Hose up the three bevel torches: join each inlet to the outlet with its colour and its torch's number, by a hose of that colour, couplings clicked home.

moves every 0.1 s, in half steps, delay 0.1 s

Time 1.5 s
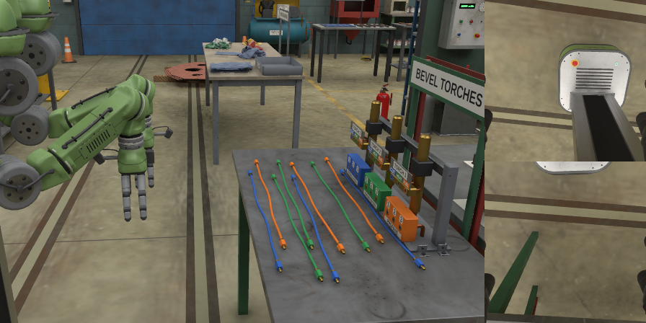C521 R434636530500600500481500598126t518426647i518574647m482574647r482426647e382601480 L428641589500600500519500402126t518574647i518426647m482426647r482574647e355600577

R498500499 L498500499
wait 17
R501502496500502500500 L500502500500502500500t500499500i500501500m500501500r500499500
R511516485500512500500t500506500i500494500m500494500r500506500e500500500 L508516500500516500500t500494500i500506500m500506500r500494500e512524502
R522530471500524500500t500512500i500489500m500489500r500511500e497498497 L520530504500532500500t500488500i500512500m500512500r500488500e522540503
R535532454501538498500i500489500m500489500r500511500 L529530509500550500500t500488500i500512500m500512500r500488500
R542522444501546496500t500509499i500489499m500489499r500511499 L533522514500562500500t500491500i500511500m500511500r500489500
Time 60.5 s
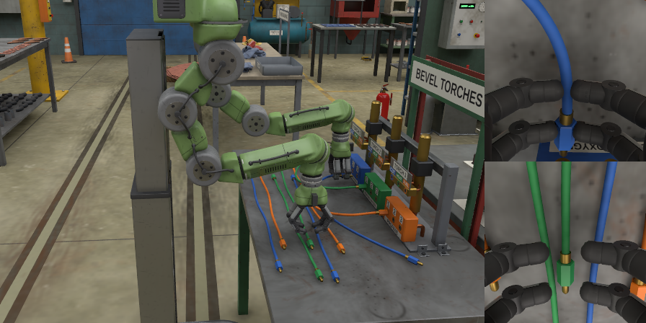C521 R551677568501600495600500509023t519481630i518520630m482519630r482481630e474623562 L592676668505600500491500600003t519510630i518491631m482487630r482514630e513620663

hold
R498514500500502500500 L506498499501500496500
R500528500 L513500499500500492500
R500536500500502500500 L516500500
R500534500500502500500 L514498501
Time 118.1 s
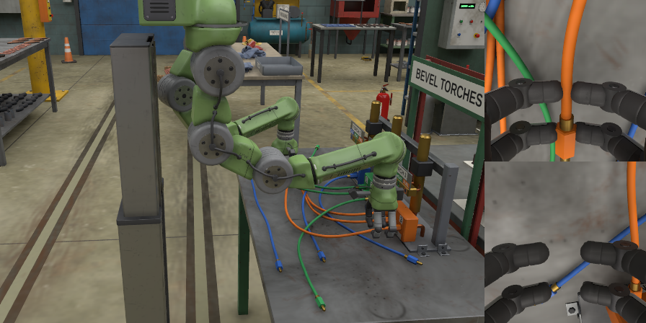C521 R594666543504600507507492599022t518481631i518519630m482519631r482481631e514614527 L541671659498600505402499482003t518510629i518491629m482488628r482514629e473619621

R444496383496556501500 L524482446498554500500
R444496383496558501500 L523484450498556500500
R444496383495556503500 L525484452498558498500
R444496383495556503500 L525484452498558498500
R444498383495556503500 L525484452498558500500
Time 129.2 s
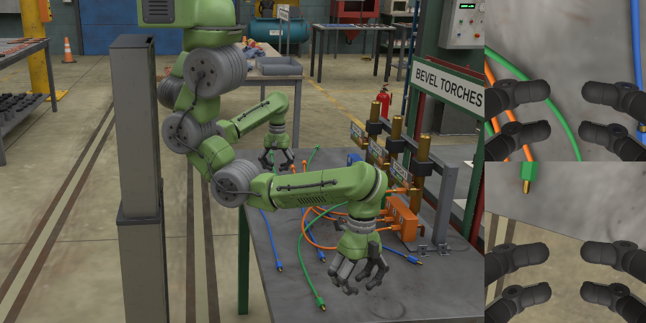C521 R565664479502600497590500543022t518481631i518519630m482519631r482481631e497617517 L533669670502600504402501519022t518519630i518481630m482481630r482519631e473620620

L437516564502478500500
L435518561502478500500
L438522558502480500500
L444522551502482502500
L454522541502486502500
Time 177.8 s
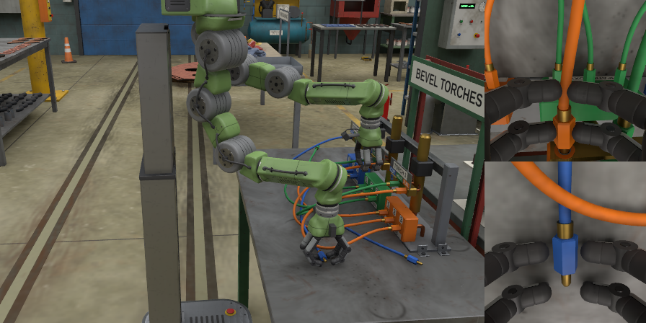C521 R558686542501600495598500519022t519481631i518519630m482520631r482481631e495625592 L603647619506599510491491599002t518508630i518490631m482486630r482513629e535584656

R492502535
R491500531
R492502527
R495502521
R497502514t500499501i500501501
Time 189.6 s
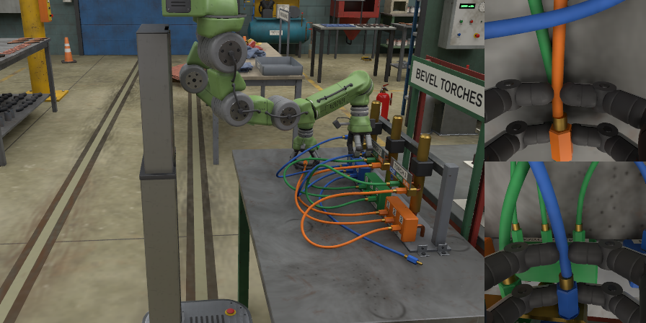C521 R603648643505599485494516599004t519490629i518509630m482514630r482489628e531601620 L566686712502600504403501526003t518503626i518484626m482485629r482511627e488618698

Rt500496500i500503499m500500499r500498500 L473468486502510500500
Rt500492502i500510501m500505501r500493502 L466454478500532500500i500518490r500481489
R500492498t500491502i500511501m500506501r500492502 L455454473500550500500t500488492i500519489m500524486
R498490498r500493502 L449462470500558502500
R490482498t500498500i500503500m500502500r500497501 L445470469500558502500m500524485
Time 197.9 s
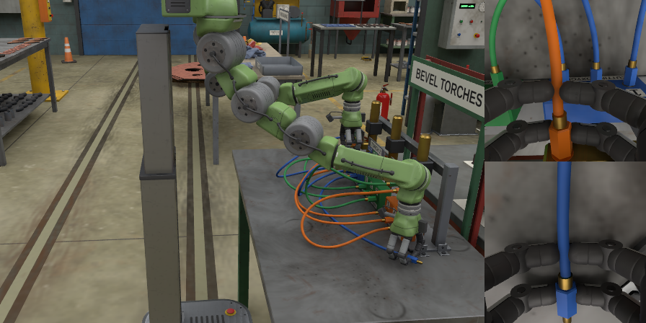C521 R615687544503600496572500569004t518490629i518509629m482513628r482487629e543605575 L600649669504600500497500600003t519503628i518484630m482485631r482510628e523599686

hold
hold
hold
R488488499 L498498502t500489492i500520487m500524484r500482488
R476470497 Lt500500498i500511494m500514492r500492495
R450452493 L498496502t500511502i500501500m500501498r500504501
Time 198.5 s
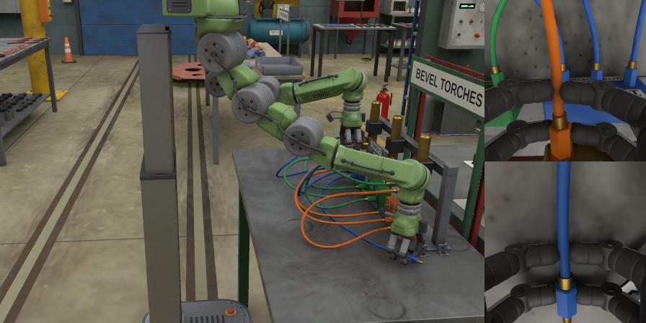C521 R615686544503600496572500569004t518490629i518510629m482513628r482487629e542606575 L600649669504600500497500600003t519503628i518484630m482485631r482510628e523599686

R424444491 Lt500515503i500497501m500496500r500508502
R401456492 L497492503t500515503i500495501m500495499r500508501
R394470490t500515490 L495486505t500509501i500495501m500495499r500507501
R389482491 L484470507t500502500m500498500r500503501
R391484492500498502500 L469456511i500499500
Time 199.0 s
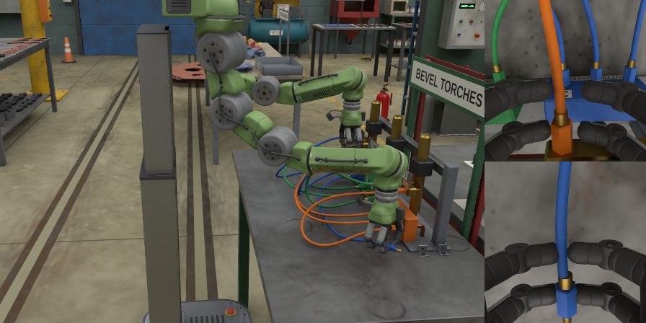C521 R593676541505600496572500569004t518490629i518509629m482513628r482487629e519617580 L600646669504600500497500600023t519520630i518481630m482480630r482520630e522598686

R390486496499488504500 L441460536500488500500m500501500r500499500
R387486501499478504500 L423472569500476500500i500501500m500501500
R388486507499466506500 L440490603500468500500
R390484514497458505500 L470502624500464502500
R399476522497454505500 L492518634500462502500e493512541
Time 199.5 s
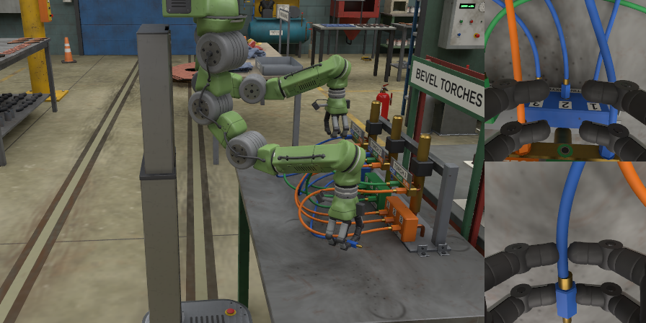C521 R565672541504600495558502581004t518490630i518509629m482513628r482487629e498620589 L587639685506600501480500598022t519519630i518481630m482481631r482519631e509598694

R413464530497454505500i500476484 L501528633500462502500e503520542
R455440535497454505500 L501538630502460500500
R499422539495454505500 L498546625502460500500
R537418545495452505500 L497556620502462500500
R554428553497452503500 L498560618502462498500
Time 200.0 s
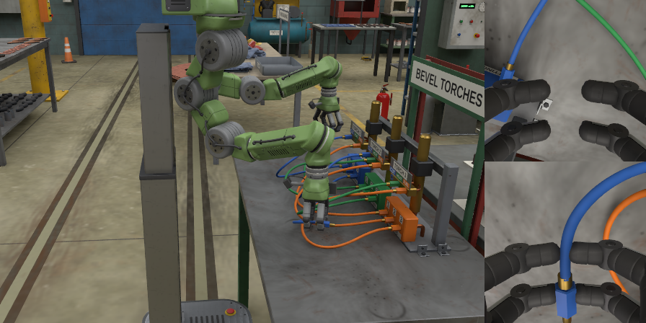C521 R554658550504600492522507597004t518490630i518509629m482513628r482487629e490614596 L587648718503600501448501585022t519519630i518481630m482481630r482519631e511603704

R564440562497456503500 L498562618502462498500
R569450567498462502500 L498562618502462498500
R570460573498474500500 L498562618502462498500
R569466577 L498560616502462498500
R565478582 L500558611503464497500
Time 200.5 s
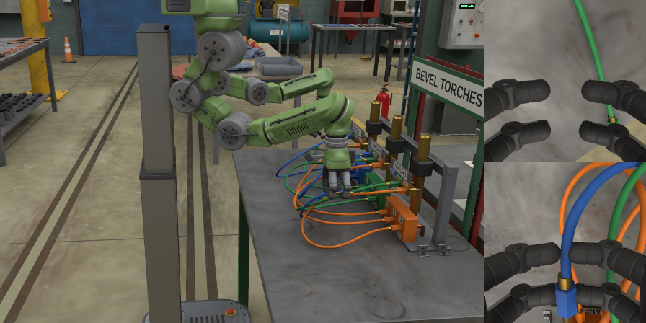C521 R569646564505599491492510599004t518490630i518509629m482513628r482487629e497608594 L587663745502600502425500566022t519519630i518481630m482481630r482519631e514606713

R563490586 L500554600505466497500
R563504586502500500500 L500548582504472499500
R564512580 L500536562502480498500
R568514563 L501522533502488498500
R569514546
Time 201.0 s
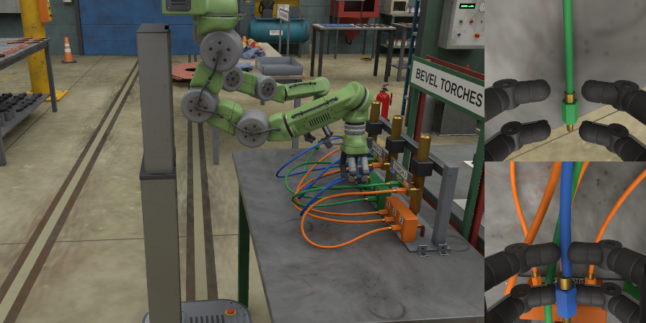C521 R587646588504599490491510599004t518490630i518509629m482513628r482487629e513607597 L587677770501600504410500543022t519519630i518481630m482481630r482519631e521604727

R559510528 L498498500
R544508514e542494505
R523502505e522494503
Re510498500
hold
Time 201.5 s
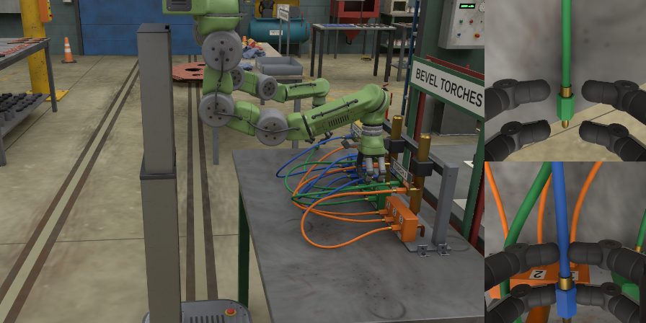C521 R600648593504600491491509599004t518490630i518509629m482513628r482487629e522606598 L587677770502600505409500542022t519519630i518481630m482481630r482519631e521604726

hold
hold
hold
R499500496 L501498496
R499502496
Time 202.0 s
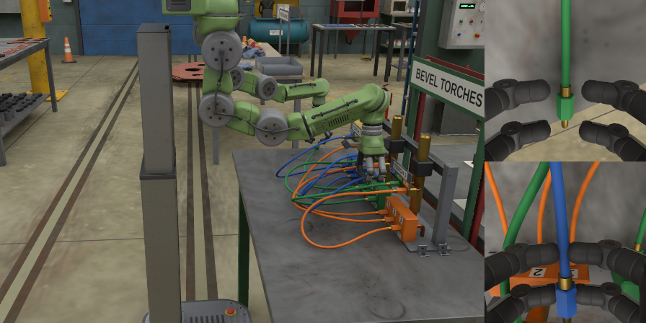C521 R599648593505599491491509599004t518490630i518509629m482513628r482487629e522607598 L587677770502600505409500542022t519519630i518481630m482481630r482519631e521604726

hold
hold
hold
R504496499492500500500 L495514497
R513494499486500499500 L493528494500500498500
R516494502488500497500 L493538494
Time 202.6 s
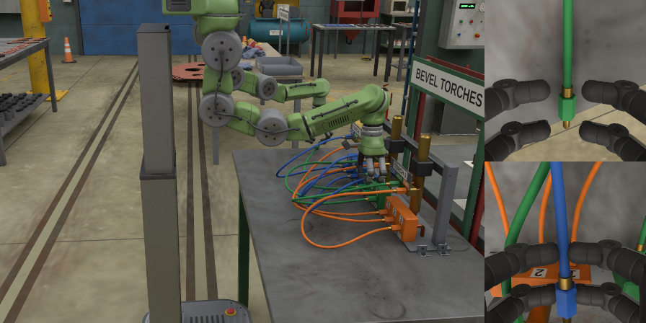C521 R600648593505599489491511599004t518490630i518509629m482513628r482487629e522607599 L587678770502600505409500542022t519519630i518481630m482481630r482519631e521604726

R514496501 L495534497
R512498501 L496528499
R511498498 L497520497
R508496500 L498510498
R504496499
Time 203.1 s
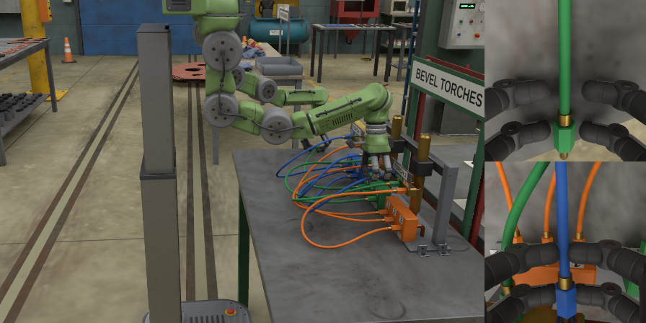C521 R604648593506599484491516598004t518490630i518509629m482513628r482487629e526606600 L587686769502600505409500542021t519519630i518481630m482481630r482519631e521606726

Rm500478486r500523485
Lt499500501i500499501
hold
hold
R506494499 L496504499t500496501i500504501m500505500r500495500
R512494501 L496506499
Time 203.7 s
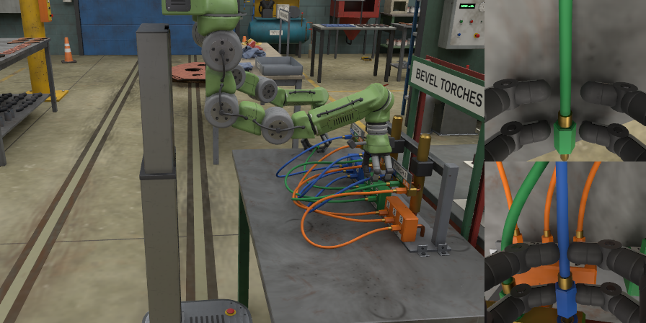C521 R604648593506599484491516598004t518490630i518509629m482513628r482487629e526606600 L587686769503600505409500542021t518518630i518482630m482481630r482519631e521606726

R516494502 Li500505500m500505500r500495500
R518494502t500516489 Lt500497501i500505501m500502500r500498500
R518494502500500500500 Li500504501m500500499r500500499
R518494502 L498506498i500504501
R516494502 Lt500497500i500505500
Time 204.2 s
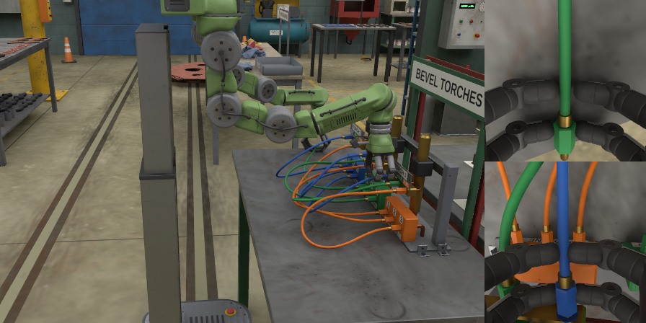C521 R607648593505599484491516598004t518490630i518509629m482513629r482487629e529605600 L586686770503600505409501542009t518513630i518488630m482484631r482516631e521606726

Li500505500
R504494499 Lt500497500i500505500
R498494498 Lt500501500i500501500
R496494499 Lt500495497i500510495m500510496r500490496
R496494499m500477486 Lt500489493i500518488m500518490r500481490
